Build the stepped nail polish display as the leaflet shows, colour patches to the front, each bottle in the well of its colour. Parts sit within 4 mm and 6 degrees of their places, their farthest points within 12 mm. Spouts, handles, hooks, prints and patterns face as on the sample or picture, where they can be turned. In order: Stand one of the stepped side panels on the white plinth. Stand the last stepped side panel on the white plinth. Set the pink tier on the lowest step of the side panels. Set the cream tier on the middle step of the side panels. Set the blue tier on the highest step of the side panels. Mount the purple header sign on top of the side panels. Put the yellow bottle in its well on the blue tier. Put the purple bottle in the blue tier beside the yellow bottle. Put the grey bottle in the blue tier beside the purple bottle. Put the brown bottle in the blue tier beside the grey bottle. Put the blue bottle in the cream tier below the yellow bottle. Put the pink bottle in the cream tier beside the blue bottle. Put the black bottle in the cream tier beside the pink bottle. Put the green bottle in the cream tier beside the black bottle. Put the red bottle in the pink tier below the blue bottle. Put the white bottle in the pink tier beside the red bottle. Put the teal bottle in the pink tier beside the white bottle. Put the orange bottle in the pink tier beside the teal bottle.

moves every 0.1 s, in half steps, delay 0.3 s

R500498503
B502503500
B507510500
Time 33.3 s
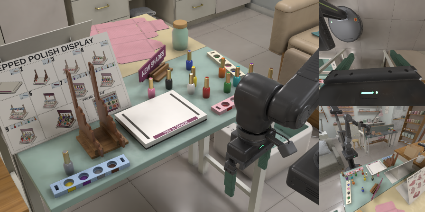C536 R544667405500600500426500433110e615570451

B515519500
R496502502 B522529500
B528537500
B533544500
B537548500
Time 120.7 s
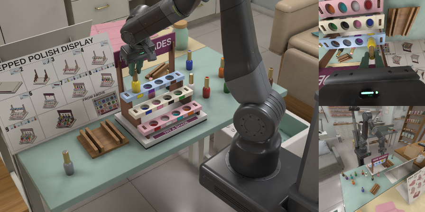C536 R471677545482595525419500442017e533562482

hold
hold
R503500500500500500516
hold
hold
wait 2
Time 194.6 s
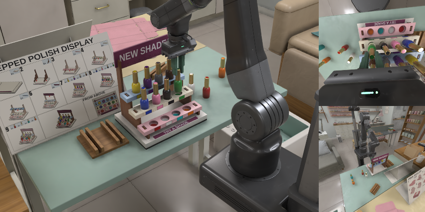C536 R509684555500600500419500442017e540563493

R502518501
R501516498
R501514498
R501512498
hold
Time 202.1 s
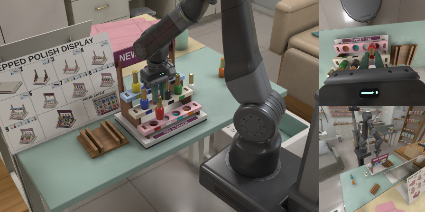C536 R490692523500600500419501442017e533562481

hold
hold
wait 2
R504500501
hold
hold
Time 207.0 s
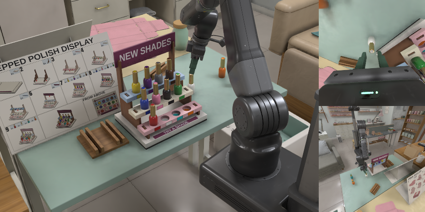C536 R524705593477597502492500400033e542580528

hold
hold
R498496496
hold
R498498496
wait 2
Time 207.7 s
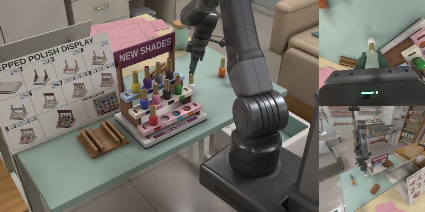C536 R524705593477597502492500400033e542580528

hold
R500516497500498500500
R498532499
R498536499
R500528497
R501514496
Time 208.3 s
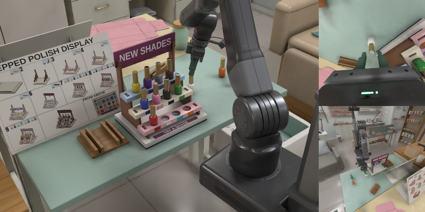C536 R524707593477597502493500400033e542580529

hold
hold
R501498498500500500480
hold
hold
hold
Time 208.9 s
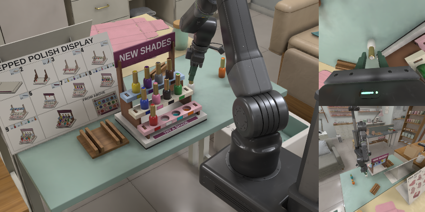C536 R524712593477597502493500400033e541583532

hold
hold
R500494497
R500478497
R500458493500502500500
R506434479500508500500
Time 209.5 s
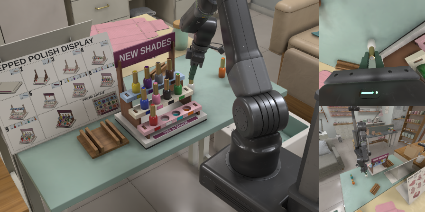C536 R524712593477597502493500400017e541584532

R512418459500516500500
R520426432500524500500
R527448412500530500500
R531470400500534500500
R529484396500534500500
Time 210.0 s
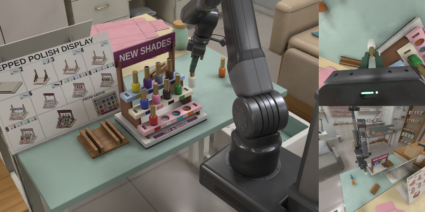C536 R525700589477597503486500401017e544575522

R517492392500534500500
R502494393498532499500
R478494400497532500500
R457494409499532502500
R434494422500532500500
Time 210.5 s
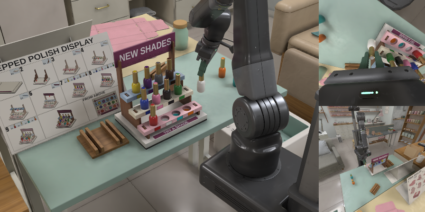C536 R532692563479597511457501410017e550563498

R417496434500534500500
R407498444499534502500
R404498451499532502500
R410504459499526502500
R423512469499518502500
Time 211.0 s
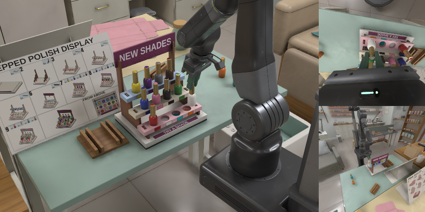C536 R519691540484597516432501427017e549559481

R448518483
R472520494
R491512498
hold
hold
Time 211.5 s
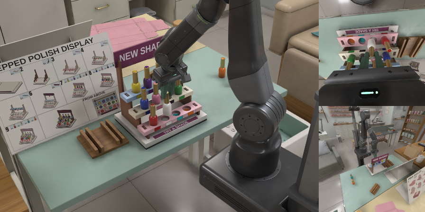C536 R497693530487597519419500442017e540560479

hold
R500500500
hold
R502504501500502500500
R502512501
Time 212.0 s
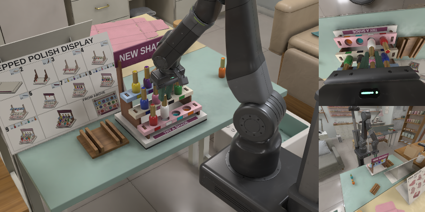C536 R496695530487597518419500442017e537561480

R500518503
R502518501
R503516500
R501514498
R500510500
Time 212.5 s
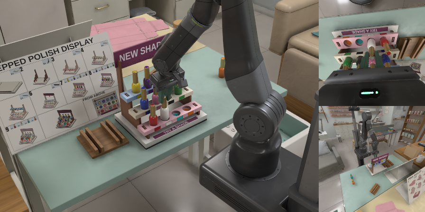C536 R496698531487597518418500442017e535562482

hold
hold
R501498498
hold
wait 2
R500500500500500500516
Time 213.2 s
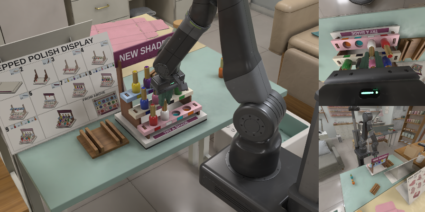C536 R496700531487597518418500442017e532563484

hold
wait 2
R503492500
R504476501
R511464509
R527458524
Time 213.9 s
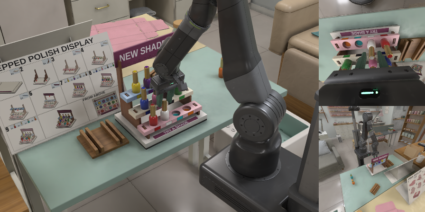C536 R496700531487597518418500442033e532563484

R546464543498500499500
R562476560497500498500
R573492569495500496500
R576504571494500495500
R576510571495500494500
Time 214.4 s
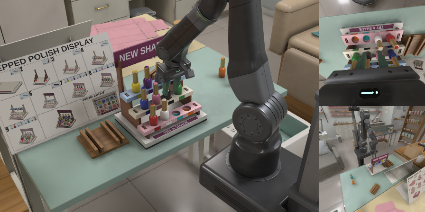C536 R501692536487598518418500442033e541560481

R576514571495500494500
R576516571496500495500
R576518571495500496500
R576518571494500495500
R576518571495500494500
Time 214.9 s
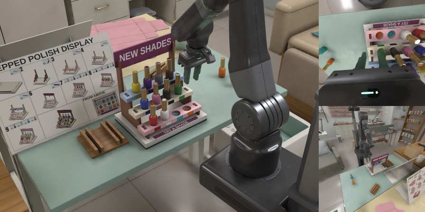C536 R523693557491599512419499442033e544562493

R578518570495500494500
R576518568495500494500
R575516570496500495500
R575516570496500495500
R576516568495500496500
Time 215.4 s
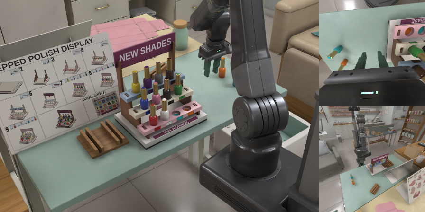C536 R544698576495600506419499442033e548568511

R574516567495500496500
R571514565496502495500
R562514557498502496500
R549510545
R532506530
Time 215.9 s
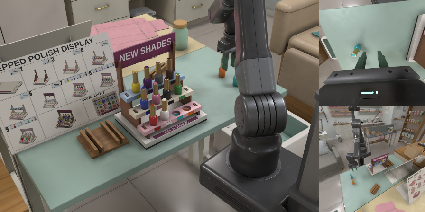C536 R564703595498600501419499442033e555577528

R519502517
hold
hold
hold
R498514499498498499500
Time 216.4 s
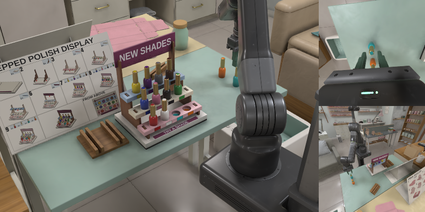C536 R574705605499600500418500442033e561584537

R498532499
R498536499
R500526497
R500512497
hold
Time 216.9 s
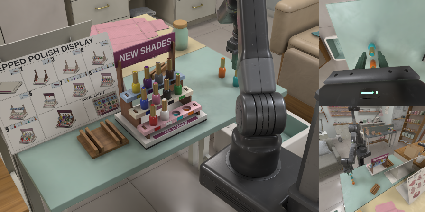C536 R574710606500600500419500442033e560586539

hold
R500498497500500500480
hold
hold
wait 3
R500496497
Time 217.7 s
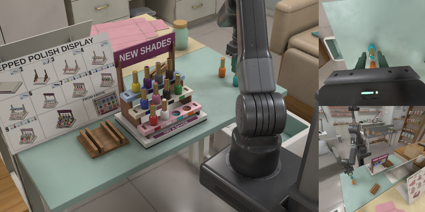C536 R574712606500600500419500442023e560588541

R498484493
R492470484
R480464460
R468466433
R459470413
R455472405
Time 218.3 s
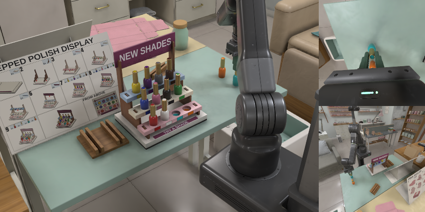C536 R573710604500600500419500442017e560586539

R453474403
R450474404
R445474407
R440474411
R433474416
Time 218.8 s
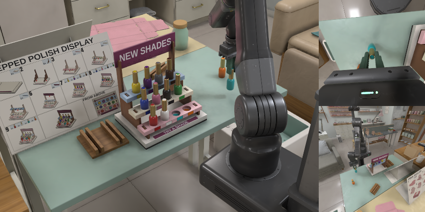C536 R563702583500600500419500442017e555573522

R427472421
R422472428
R418474432
R412474440
R409476445
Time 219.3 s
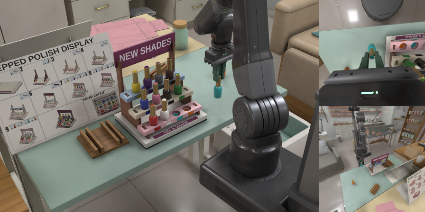C536 R546695560500600500419500442017e549564502

R405482447
R405490450
R415506460
R431520472
R457528487500502503500
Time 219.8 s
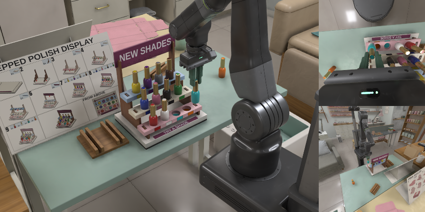C536 R522689543500600500419500442017e545561488

R480524497
R494514501500500500500
hold
hold
hold
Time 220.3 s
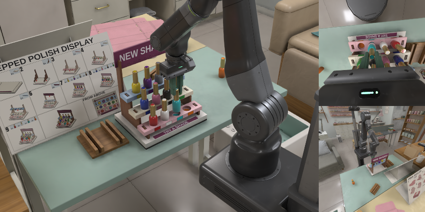C536 R507694537499600500418500442017e537563488

hold
hold
R502500501
hold
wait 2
R502506501
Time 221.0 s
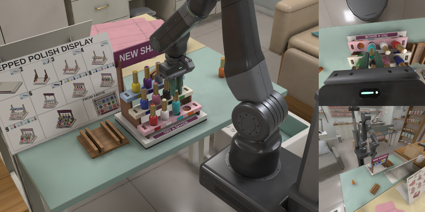C536 R507695537500600500419500442017e536563489

R502514501
R502518501
R501516498
R501514498
R501510498
R501504498
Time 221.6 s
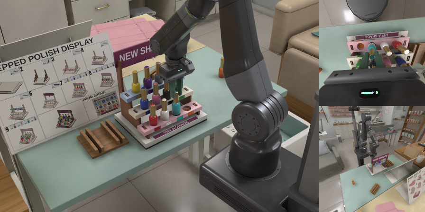C536 R507698538500600500419500442017e534564491

hold
hold
R501500498500500500516
hold
hold
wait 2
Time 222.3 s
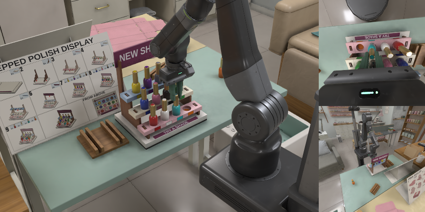C536 R507700538500600500419500442017e533565493

hold
R503488500
R503470500
R507448508
R515428519
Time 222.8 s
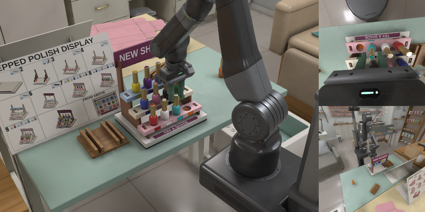C536 R507700538500600500419500442033e532565493

R527424541
R539436560
R549456578500500500500
R555472585
R557486589
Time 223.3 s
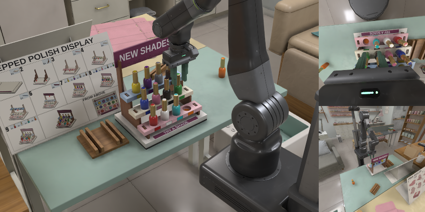C536 R511684544500600500419500442033e542561486

R556496591
R556506591
R559512591
R557520589
R556526588
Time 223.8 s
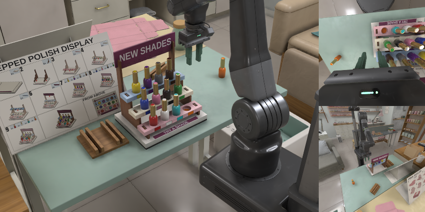C536 R526679568499600500419499442033e546563496

R555530585
R554534584
R552540583
R552544580
R550546579
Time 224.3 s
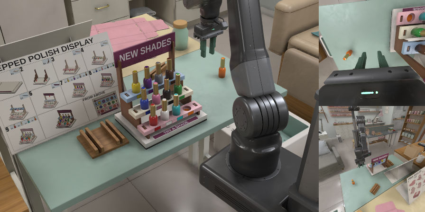C536 R541686592500600500419499442033e547571516

R549548578
R547546574
R541540564
R532530547
R521520531
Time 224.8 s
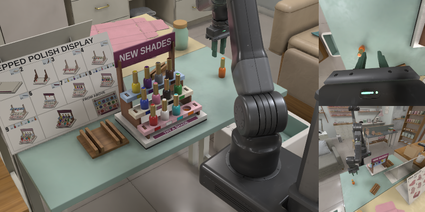C536 R555699615500600499419499442033e551585537

R511508516
R505502504
hold
R500498497
hold
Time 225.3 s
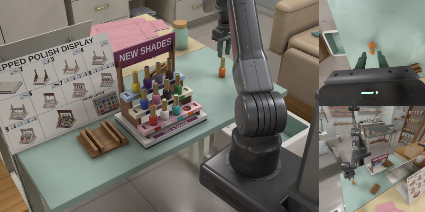C536 R561705625500600500419500442033e554595547

hold
hold
R498496496
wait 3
R498516496
R497532498
R498536499
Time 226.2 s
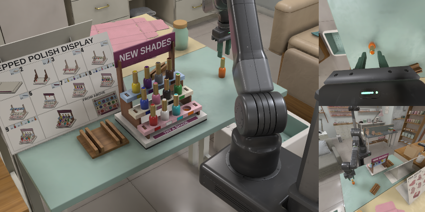C536 R561705625500600500419500442033e554595547

R500526497
R501514496
hold
hold
R500498497
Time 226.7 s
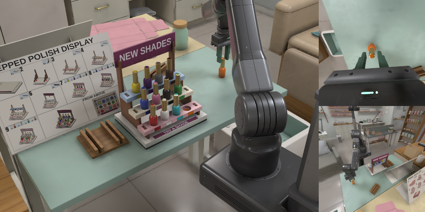C536 R561711625500600500419500442033e553599550

R500498497500500500480
hold
hold
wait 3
R500496497
R500484493
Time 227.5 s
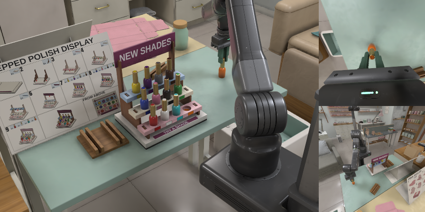C536 R561713625500600500419500442017e553599550

R502470481
R504466452
R506470424
R507474402
R509478393
R508480390
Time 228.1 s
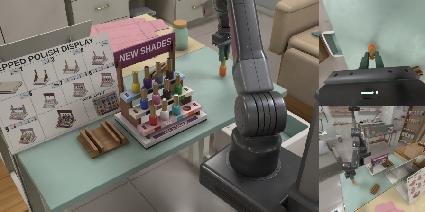C536 R561708620500600500419500442017e554594546

R504480390
R494480390
R483478391
R469478396
R454478402
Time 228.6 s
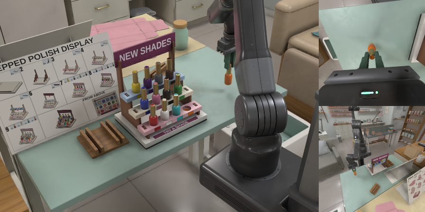C536 R563703596500600501419500442017e555578528

R437478411
R424478422
R415478430
R408480439
R406482445
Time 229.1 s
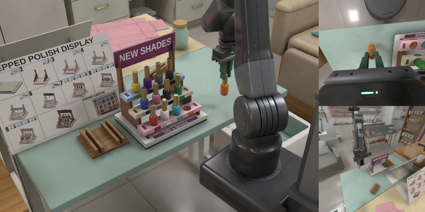C536 R553697566500600501419500442017e552566508

R405484450
R411492455
R424500464
R449510478
R472514491
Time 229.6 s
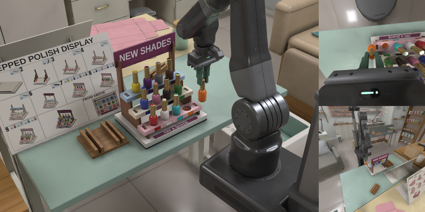C536 R529693550500600500419501442017e545562493

R488510499
hold
hold
hold
hold
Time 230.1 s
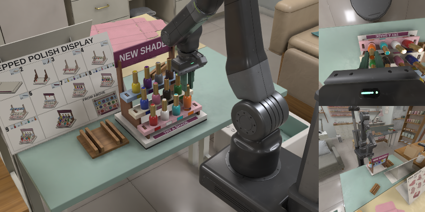C536 R517695544500600500419500442017e540563492

hold
R502500501
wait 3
R501506498
R501516498
R500518497
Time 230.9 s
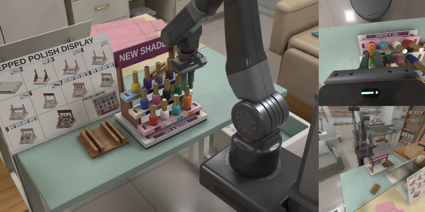C536 R517695545500600500419500442017e540563493

R500516497
R501514498
R501510498
R501504498
hold
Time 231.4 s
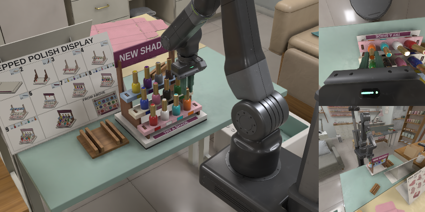C536 R517699545500600500419500442017e537564495

hold
R501500498502500501517
hold
hold
hold
R500496500
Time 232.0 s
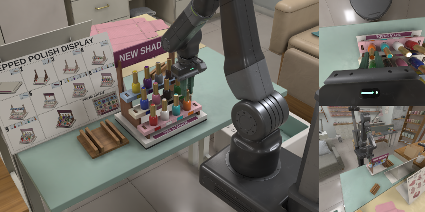C536 R517700545500600500419500442017e537565496

R501482498
R502462497
R509438489
R513420483
R515408477
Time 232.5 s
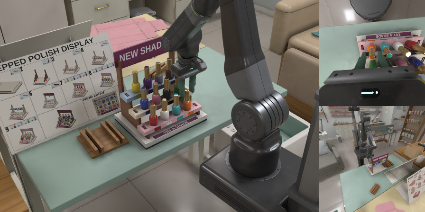C536 R517700545499600501419500442034e538564495

R517404475
R518402473
R519402475
R518404476
R517406475
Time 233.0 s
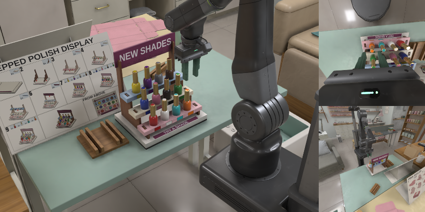C536 R520678540499600501419500442034e552558478

R514416478498500499500
R513432483
R509452489
R505470494
R502486497
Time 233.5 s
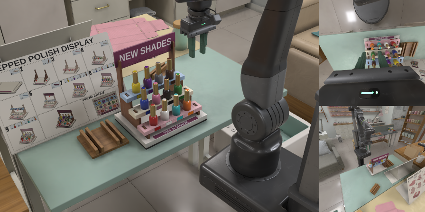C536 R525652534499600501419500442034e568557460

hold
hold
hold
hold
hold
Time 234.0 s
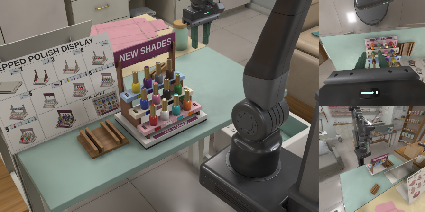C536 R526645532500600500419500442034e571557456

R497502500
hold
hold
hold
hold
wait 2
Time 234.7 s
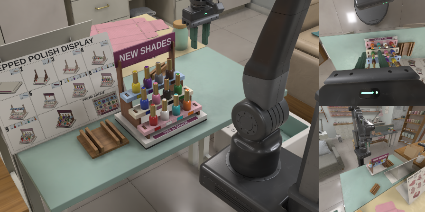C536 R526645532500600500419500442034e571557456

hold
hold
hold
hold
hold
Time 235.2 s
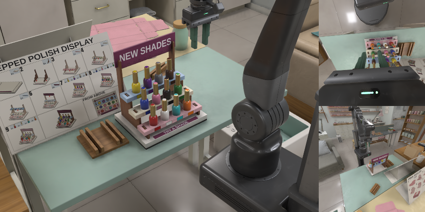C536 R526645532500600500419500442034e571557456

done
